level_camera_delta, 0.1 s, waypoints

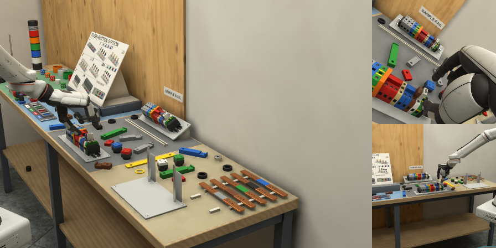R -373 648 1712, 23 97 12, 84 -26 48, 24, tips 25 47 174, 27 124 179, 9 62 105, -14 57 94, -31 55 85. Base. Camera 1532, 0 34 94, 100 0 0

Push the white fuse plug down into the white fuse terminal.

R498478503502494496534t497469502i496508499m500500500r500500500l500500498 B500500500
